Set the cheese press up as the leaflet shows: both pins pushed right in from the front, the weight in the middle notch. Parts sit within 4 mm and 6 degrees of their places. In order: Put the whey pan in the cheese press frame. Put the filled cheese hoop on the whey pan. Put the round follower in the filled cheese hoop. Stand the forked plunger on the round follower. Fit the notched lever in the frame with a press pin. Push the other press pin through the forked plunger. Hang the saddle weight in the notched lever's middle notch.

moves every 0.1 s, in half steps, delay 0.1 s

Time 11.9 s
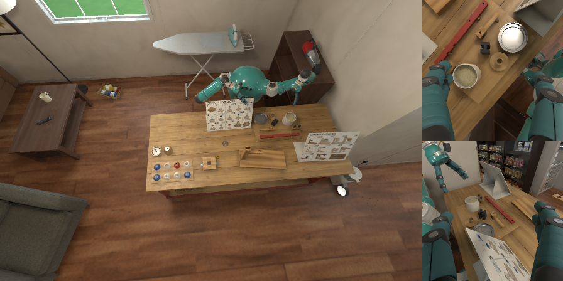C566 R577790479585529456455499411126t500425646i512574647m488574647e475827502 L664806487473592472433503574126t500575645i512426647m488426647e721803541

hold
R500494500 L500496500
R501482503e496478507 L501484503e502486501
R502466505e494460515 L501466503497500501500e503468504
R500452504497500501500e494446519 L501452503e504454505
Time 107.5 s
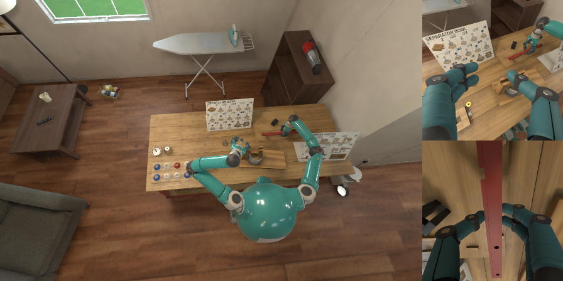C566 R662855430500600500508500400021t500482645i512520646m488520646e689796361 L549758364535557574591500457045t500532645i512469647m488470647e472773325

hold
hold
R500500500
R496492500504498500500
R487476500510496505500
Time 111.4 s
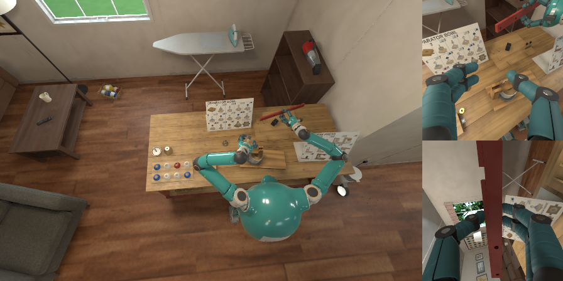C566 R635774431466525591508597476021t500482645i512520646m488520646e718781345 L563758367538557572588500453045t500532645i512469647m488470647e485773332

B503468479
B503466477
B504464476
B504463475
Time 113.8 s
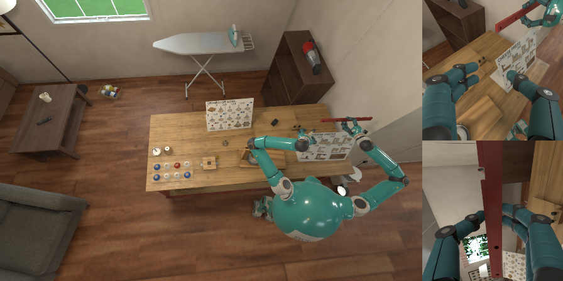C566 R746774415495525597501597475021t500482645i512520646m488520646e799781308 L658758376558557557570500429045t500532645i512469647m488470647e573773366

hold
E512499
E537495
Rt500524489 E571491
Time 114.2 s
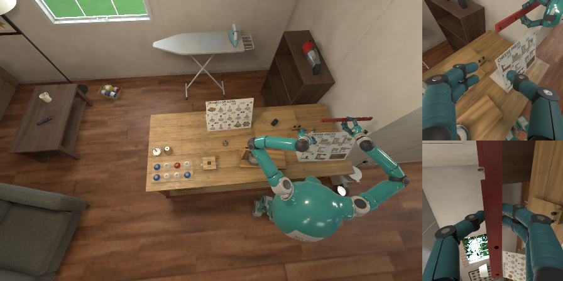C566 R747774415495525597501597475021t500482645i512520646m488520646e799781308 L659758376558557557570500429045t500532645i512469647m488470647e573773366

E604487
E628484
E640483
E639483
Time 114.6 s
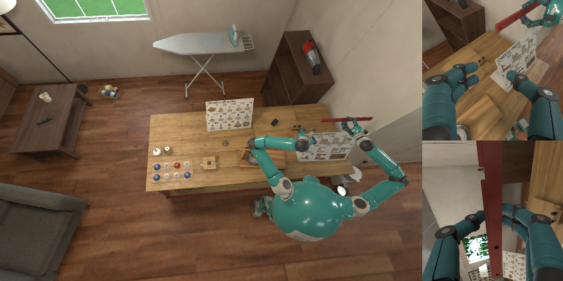C566 R747774415495525597501597475021t500482645i512520646m488520646e799781308 L659758376558557557570500429045t500532645i512469647m488470647e573773366

E624485
E598488
E562492
hold
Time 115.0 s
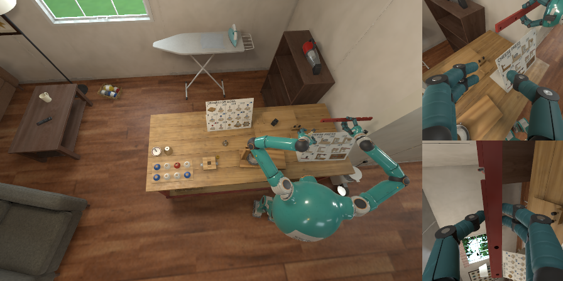C566 R747774415495525597501597475021t500482645i512520646m488520646e799781308 L658758376558557558570500429045t500532645i512469647m488470647e573773366

hold
hold
hold
hold
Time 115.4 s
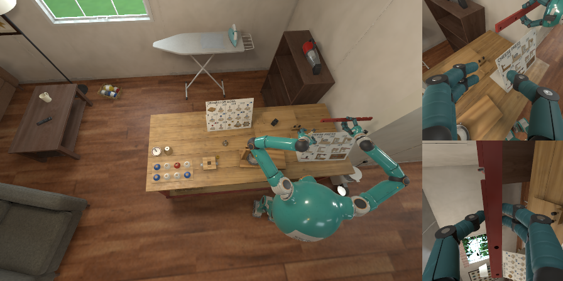C566 R747774415495525597501597475021t500482645i512520646m488520646e799781308 L658758376558557558570500429045t500532645i512469647m488470647e573773366

hold
L516498497513504507500t500498500i500502500m500502500
L535496497528510516500t500497499i500503499m500503499
L549504506543514530500t500498500i500502500m500502500
L555514517550518539500
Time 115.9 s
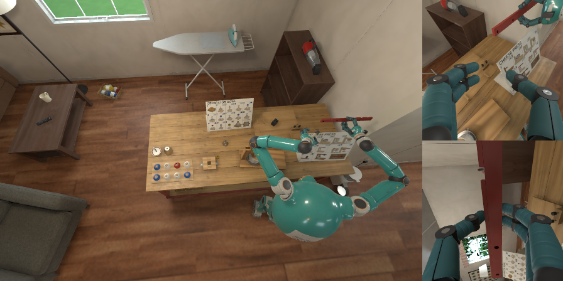C566 R746774415495525597501597475021t500482645i512520646m488520646e799781308 L663758376557554563566516427041t500530645i512471646m488472647e576771367

L555526532554524544500
L548536544554526551500
L542550557553526555500
L537558564550526558500
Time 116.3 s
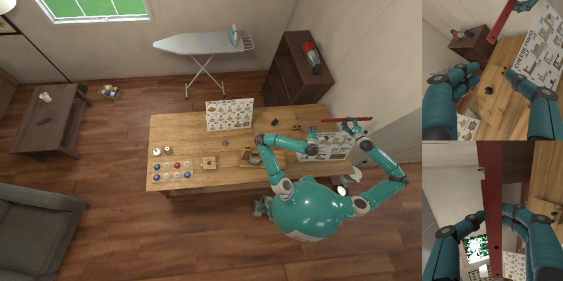C566 R747774415495525597501597475021t500482645i512520646m488520646e799781308 L674764384551545573539564433041t500529645i512471647m488472647e585771372

L532566571547528561500
L529570576542530561500
L524576578538530562500
L520578577536528559500e491524501
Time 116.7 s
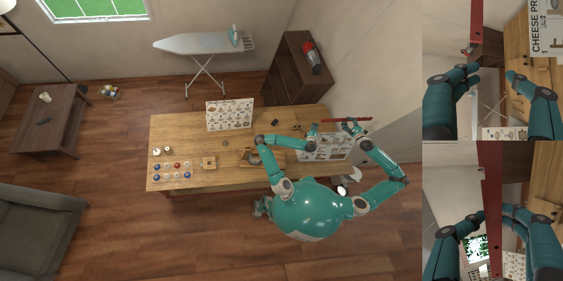C566 R747774415495525597501597475021t500482645i512520646m488520646e799781308 L681776398548542577498589454041t500529645i512471647m488472647e586777374

L518578576533530558500
L514578575528530559500
L512582574524530557500
L513584572523532557500
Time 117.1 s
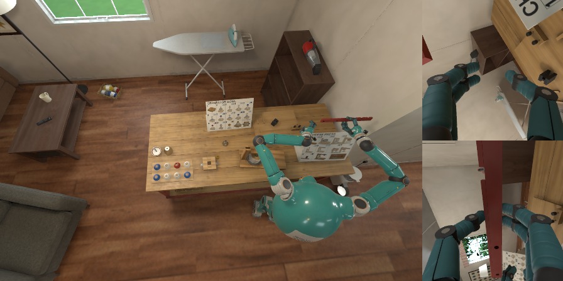C566 R747774415495525597501597475021t500482645i512520646m488520646e799781308 L685796416546544577446583485041t500529645i512471647m488472647e585782375

L514586570519534555500
L512586568517536555500
L511588565515538554500e520504509
L510588561511540553500
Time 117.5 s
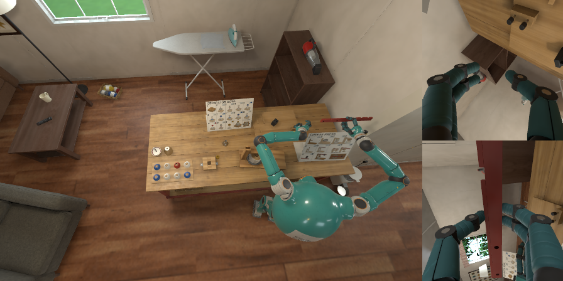C566 R747774415495525597501597475021t500482645i512520646m488520646e799781308 L689815431546552572417554514041t500529645i512471647m488472647e587786376

L511584553506542551500
L512578544502542547500
L509572535500540542500
L508568526497538539500
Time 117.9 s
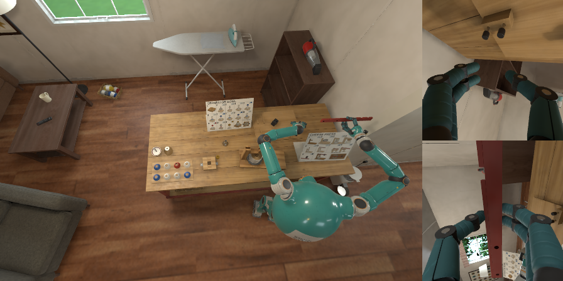C566 R747774415495525597501597475021t500482645i512520646m488520646e799781308 L691833442545566560412521542041t500529645i512471647m488472647e595787379

L509562518494538534500
L509558512491536531500
L507548505491530526500
L506534500491524520500
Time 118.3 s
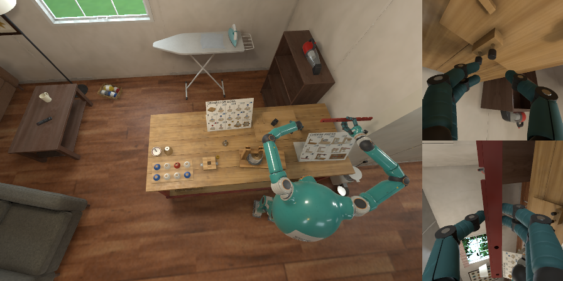C566 R747774415495525597501597475021t500482645i512520646m488520646e799781308 L693845445542578547422505562041t500529645i512471647m488472647e604789381

L504518499494514511500
hold
Rt500523490i500478491m500478491
L498498499
L500502500t500496500i500505500m500505500
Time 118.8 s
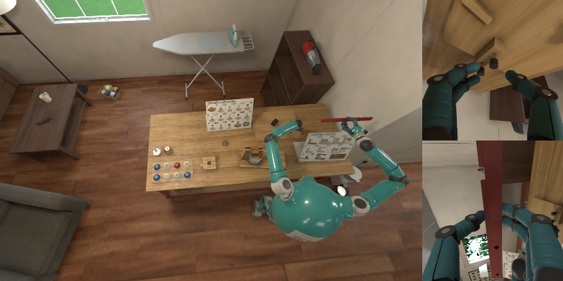C566 R746774415495525597501597475021t500482645i512520646m488520646e799781308 L694850445540583539429501571041t500529645i512471647m488472647e608791382

L502512505t500495500m500506500
L505524510501498498500t500495500i500505500
L509528512t500495500i500505500m500506500
L511528512t500495500i500505500m500506500
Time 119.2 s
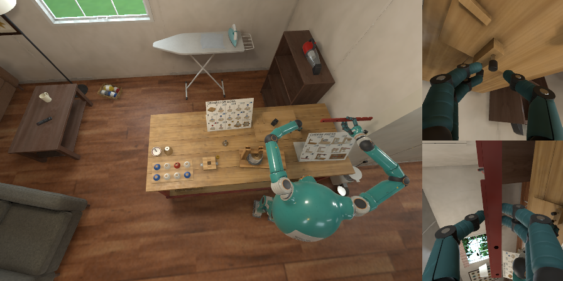C566 R747774415495525597501597475021t500481645i512519646m488519646e799781308 L694852446540583539429501570032t500525645i512476647m488477647e609792382

L509524510t500495500i500505500m500506500
L508518507t500495500i500505500m500506500
L505510504t500495500i500505500m500506500
L501504503t500495500i500505500m500506500
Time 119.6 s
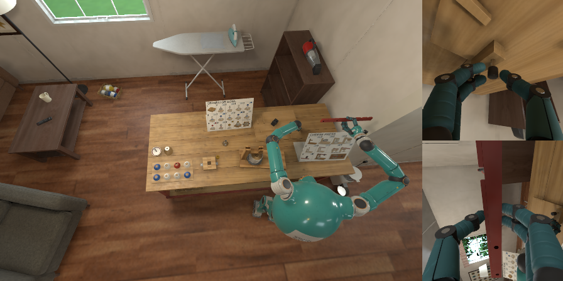C566 R747774415495525597501597475021t500481645i512519646m488519646e799781308 L696858448540583539429501570020t500519645i512481647m488483647e613796382

Lt500495500i500505500m500506500
Lt500495500i500506500m500506500
Lt500501500i500506500m500501499
Lt500495497i500504498m500505497
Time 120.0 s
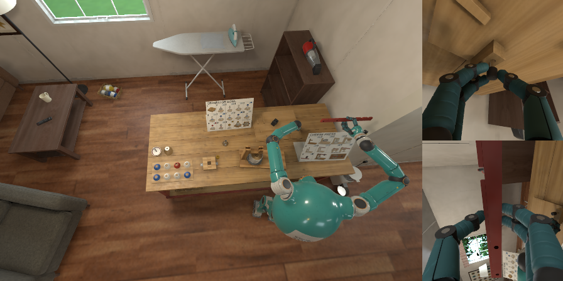C566 R747774415495525597501597475021t500481645i512519646m488519646e799781308 L696858448540583539429501570012t500515646i512486647m488488648e613797382

Lt500486494i500509496m500511495
Lt500479491i500512494m500515494
Lt500484493i500510495m500512495
Li500511495
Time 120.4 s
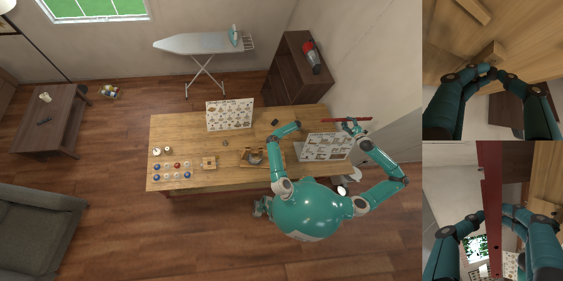C566 R747774415495525597501597475021t500481645i512519646m488519646e799781308 L696858448540583539429501570008t500514645i512487647m488490647e613797382

L500498500i500512495
L500486500m500512495e501486498
L500472500t500485493i500513495m500513495
L502456501501500498500t500484492i500514494m500514494
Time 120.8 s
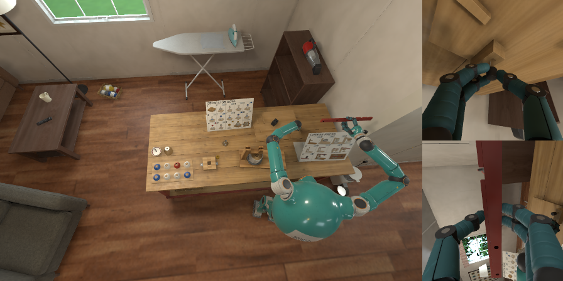C566 R747774415495525597501597475021t500481645i512519646m488519646e799781308 L696856448540583539429501570008t500513645i512487646m488490647e613796382

L500456500t500483492
L500456500
L500466500i500515494
L500480500t500483492
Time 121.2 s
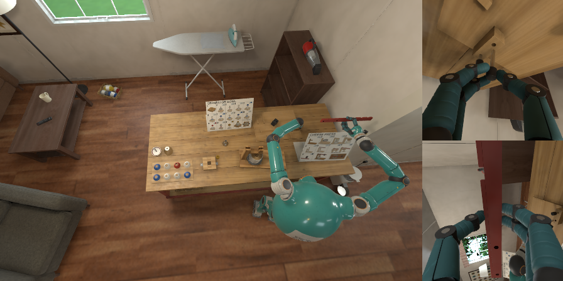C566 R747774415495525597501597475021t500481645i512519646m488519646e799781308 L697847448541582539429502570008t500513645i512487646m488490647e612791382

Lm500515493
Lt500482491i500516493
hold
L499498502502500501500t500481491m500516493
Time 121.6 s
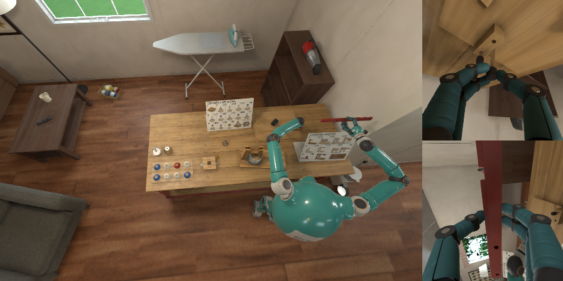C566 R747774415495525597501597475021t500481645i512519646m488519646e799781308 L696846448540583539429501570007t500513645i512487646m488490647e612790382

L492486504511504500500i500517493
L483472505523510500500
L471456509536516500500
L465446509546520501500e433472487
